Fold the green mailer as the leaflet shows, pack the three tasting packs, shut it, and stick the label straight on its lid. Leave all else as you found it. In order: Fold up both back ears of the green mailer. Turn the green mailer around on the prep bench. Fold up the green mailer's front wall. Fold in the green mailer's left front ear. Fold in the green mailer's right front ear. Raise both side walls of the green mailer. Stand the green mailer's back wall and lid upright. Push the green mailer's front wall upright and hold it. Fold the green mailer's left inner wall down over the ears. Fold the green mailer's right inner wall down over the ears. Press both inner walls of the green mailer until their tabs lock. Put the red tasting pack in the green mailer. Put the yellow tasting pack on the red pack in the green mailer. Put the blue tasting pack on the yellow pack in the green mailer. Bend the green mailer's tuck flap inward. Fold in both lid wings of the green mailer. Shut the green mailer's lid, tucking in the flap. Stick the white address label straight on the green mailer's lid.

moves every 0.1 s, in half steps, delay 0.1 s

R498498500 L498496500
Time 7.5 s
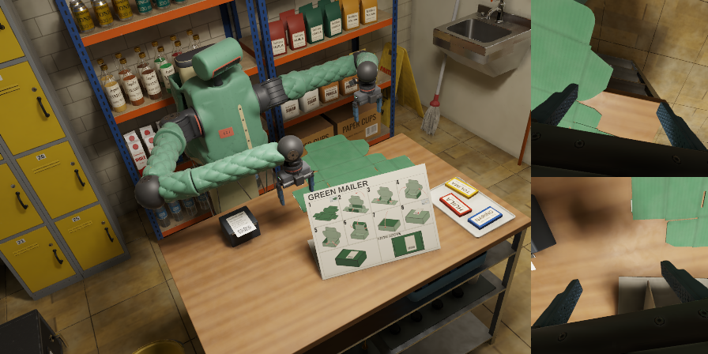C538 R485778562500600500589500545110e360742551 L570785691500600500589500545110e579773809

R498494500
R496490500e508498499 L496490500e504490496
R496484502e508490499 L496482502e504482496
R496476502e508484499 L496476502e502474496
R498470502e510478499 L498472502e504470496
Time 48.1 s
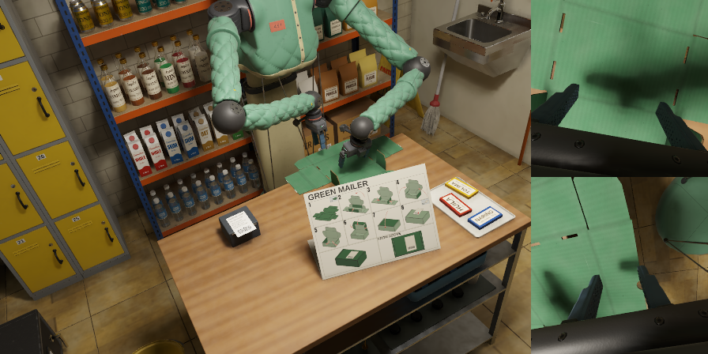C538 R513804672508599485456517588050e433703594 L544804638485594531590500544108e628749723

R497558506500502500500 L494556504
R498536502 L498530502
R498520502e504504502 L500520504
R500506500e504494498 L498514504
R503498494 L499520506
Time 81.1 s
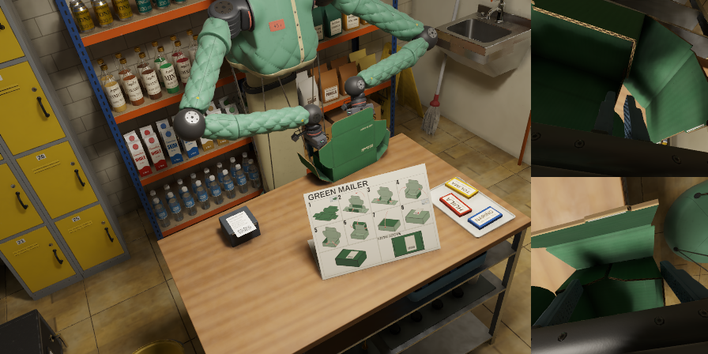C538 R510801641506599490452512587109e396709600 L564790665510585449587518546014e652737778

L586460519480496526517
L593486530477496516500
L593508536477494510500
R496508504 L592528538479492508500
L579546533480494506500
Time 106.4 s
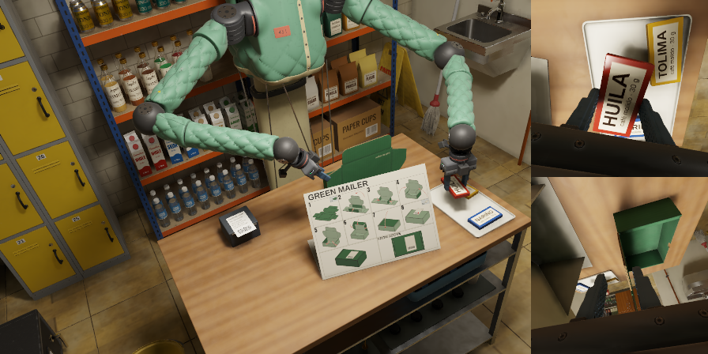C538 R512764571557578526465495593037e363696599 L627791570500600499599500513055e653722695

L452494598502540502500
L450500601500538502500
L450502601500536500500e522496552
L448500601502538500500e522492548
L450498601502538502500e518494547
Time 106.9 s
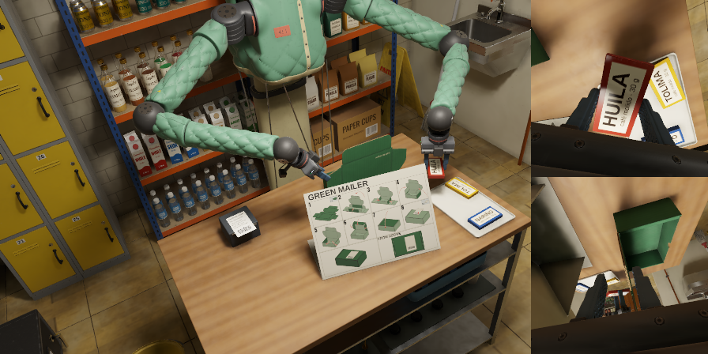C538 R512764571557578526465495594037e363696599 L614788594501600499597499477055e662720712

L448500601502538502500e516496547
L444498593500538500500e511496537
L433502586500542500500e506500526
L419502561502544502500
L404502528502546502500
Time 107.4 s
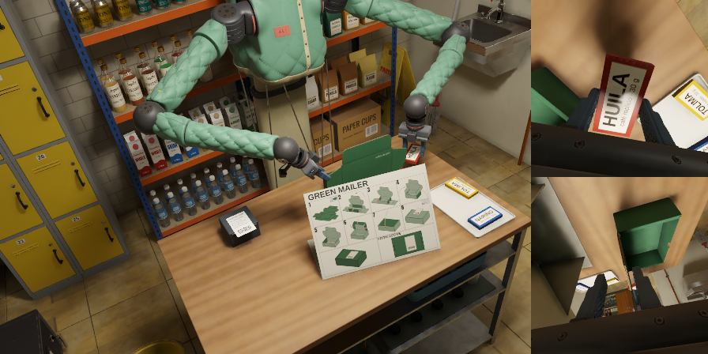C538 R512764571557578526465495594037e364696599 L602788617501600499585499447055e667717725

L397502493502544500500
L397502471500540500500
L396502459500538500500
L400502460500536500500e450524404
L398500460500538500500e445518400
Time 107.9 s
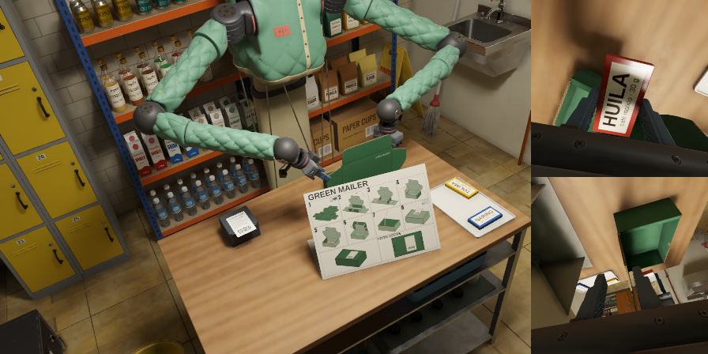C538 R513764571557578526465495593037e364696599 L577789618500600500558500419055e659724710

L400500460500536500500
L409508466500522502500
L426520474
L448544482
L471564492
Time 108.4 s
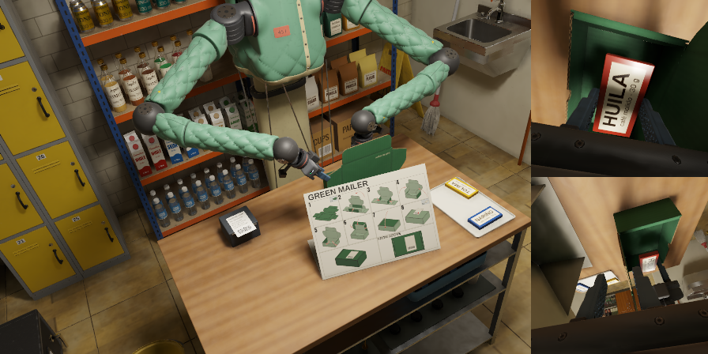C538 R512764571557578526465495593037e364696599 L551791608500600501535501406055e646729689

L490578499498500500500
L498580502
L500560502
L500536504
L502514500
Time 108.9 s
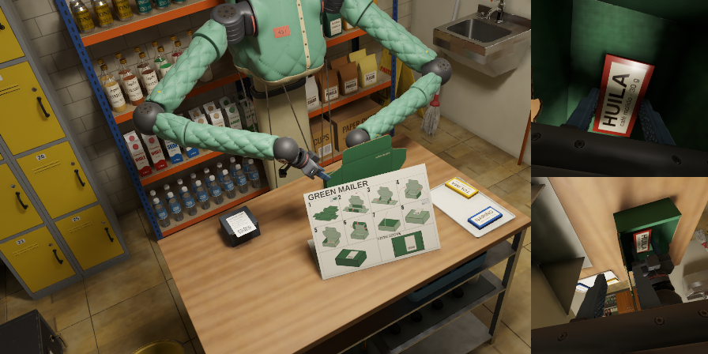C538 R512764571557578526465495593037e364696599 L545811606499600500534501406055e639738689

L502506502
L500500502
L500500504500500500517
hold
hold
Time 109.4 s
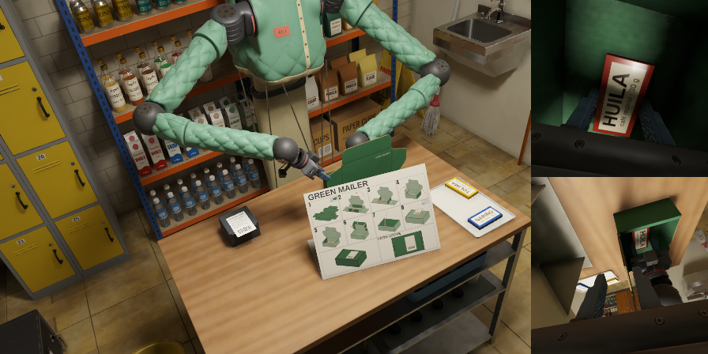C538 R512764571557578526465495594037e364696599 L545814606500600500535500406055e639739689

hold
hold
hold
L500452502500484500500e503486490
L502406502500468500500e511476489
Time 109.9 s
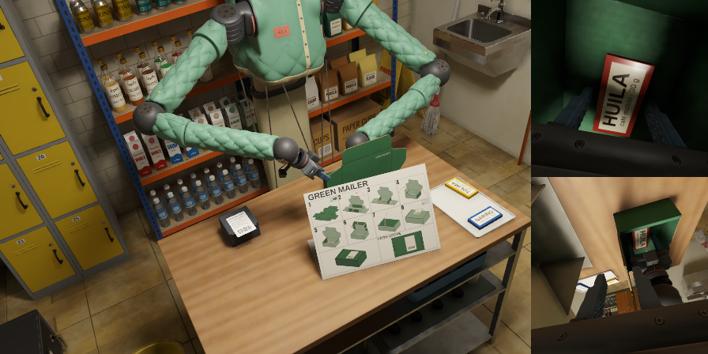C538 R512764571557578526465495593037e364696599 L545813606500600500535500406072e639739689

L510384503500460500500e515474493
L521396512500456500503e520478504
L550426524500454500500
L581456535500454500500
L600484544500456500500
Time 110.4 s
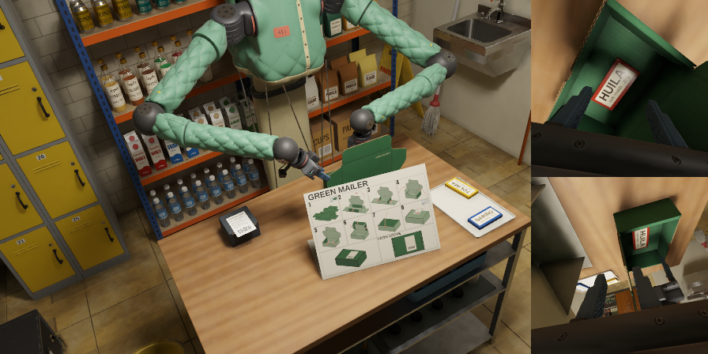C538 R512764571557578526465495593037e364696599 L553789609500600500568500427075e645733692

L602496544500460500500
L604502545502462500500
L602500546500462500500
L600500544500462500500
L602498540500462500503e536470573
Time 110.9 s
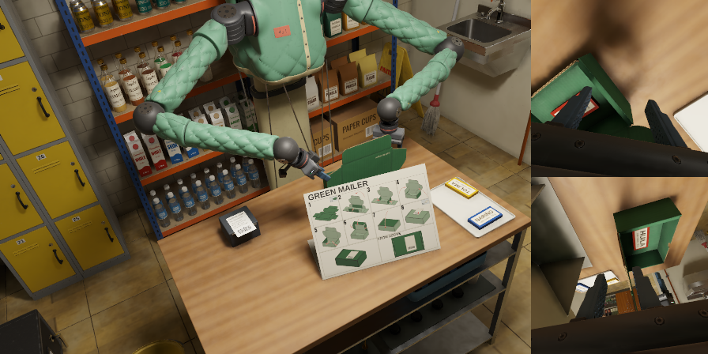C538 R512764571557578526465495594037e364696599 L580788620500600499590500456075e659728715

L602496520500458500500e529470554
L602498493500456500500
L589500458500458500500
L578500431500460498500
L569498418500462498500
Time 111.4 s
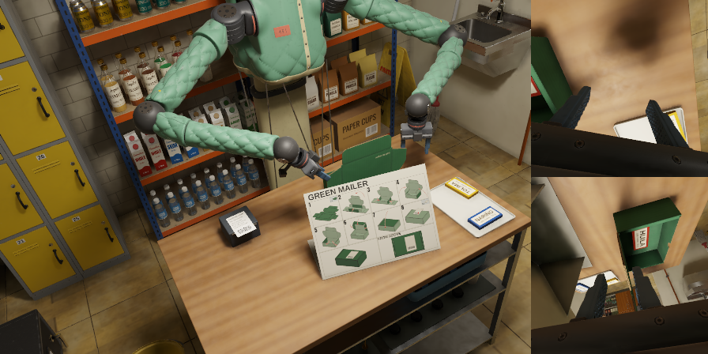C538 R512764571557578526465495594037e364696599 L606789617499600500600501493078e666722729

L565498416500462500500
L565498416500462500500
L565498416500462498500e476508434
Re511500493 L572504422500460498500e474506434
L577512433498460498503e475508444
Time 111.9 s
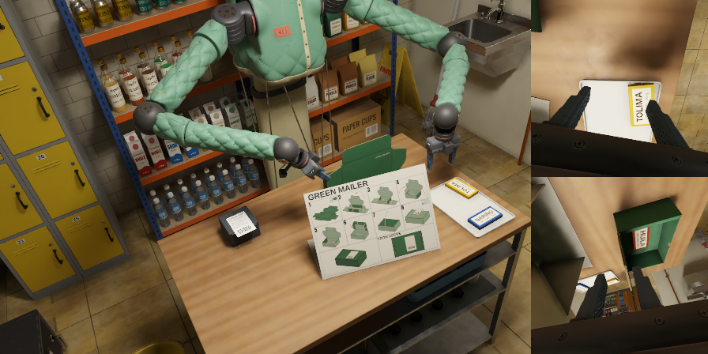C538 R513764571557578526465495593037e364696599 L622789597499600500597500525078e662724717

L585532459498460498500
L583544487498462498500
L554534503498476498500
hold
L500498502
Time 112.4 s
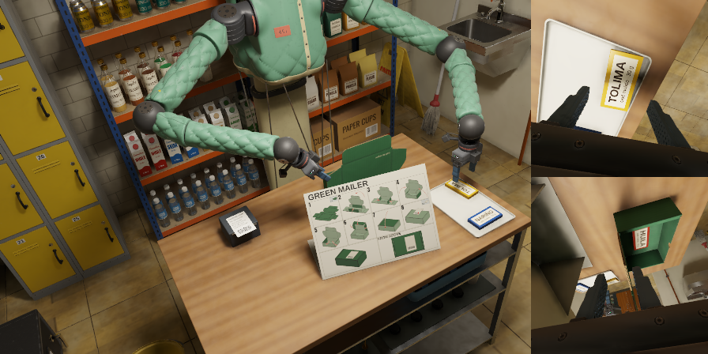C538 R513764571557578526465495594037e364695599 L642797587500600500584500555081e659726713

L498496500500500500500
hold
hold
L498498502
hold
hold
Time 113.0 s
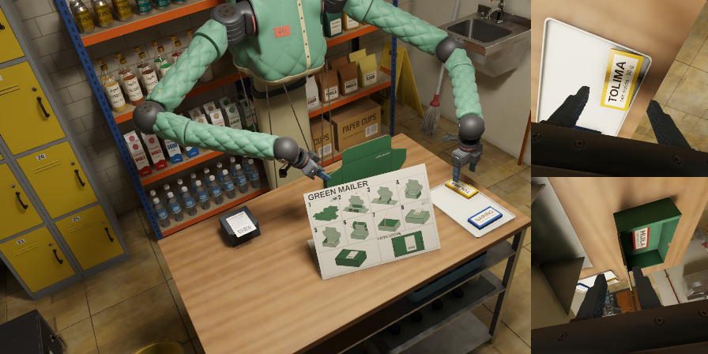C538 R513764571557578526465495593037e364695599 L641797587500600500584500555081e659726713

hold
hold
L498496502
L498496500
L498496500
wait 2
L498538504500500500497
L498576504
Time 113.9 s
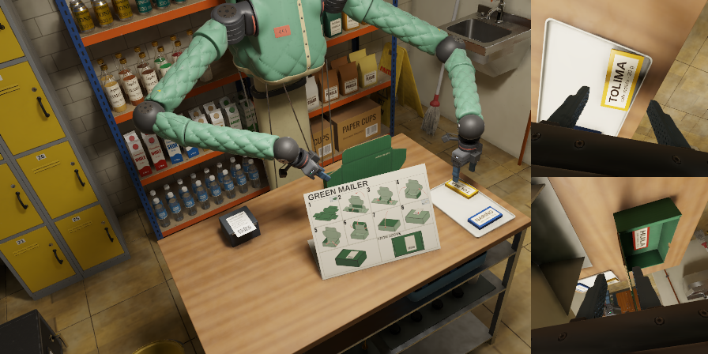C538 R512764571557578526465495593037e364695599 L641797587500600500584500555081e659726713

L498572504
L500538502500500498497
L498518502500500500497
L498514504498500500497
L500506504498500500497
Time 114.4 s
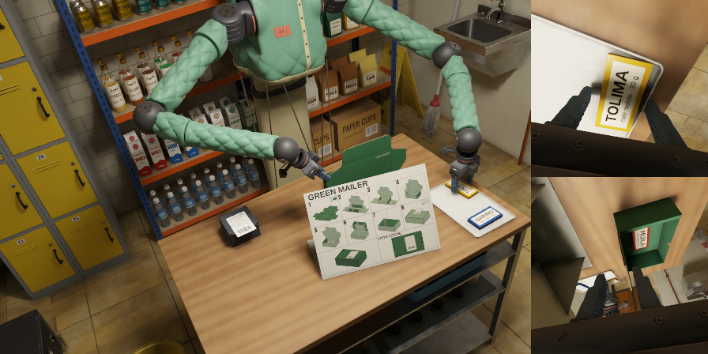C538 R513764571557578526465495593037e364695599 L641811587500600501584500555075e656732712

L500500502500500500497
L500496500500500500497
hold
L498498502500500500497
hold
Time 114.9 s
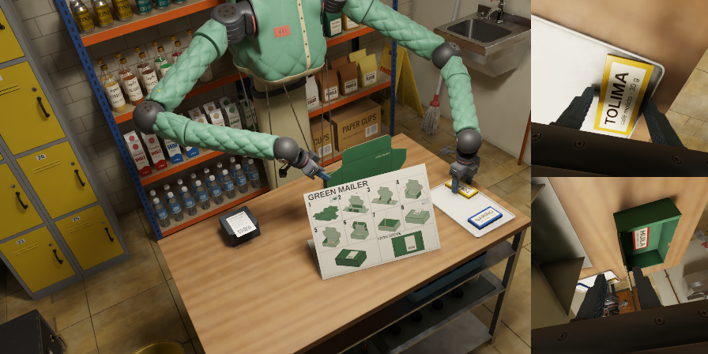C538 R512764571557578526465495593037e364695599 L641812588500600500584500555069e655732712

L500496502500500500497
L500496502
L500496502500500500497
hold
L500498502500500500497
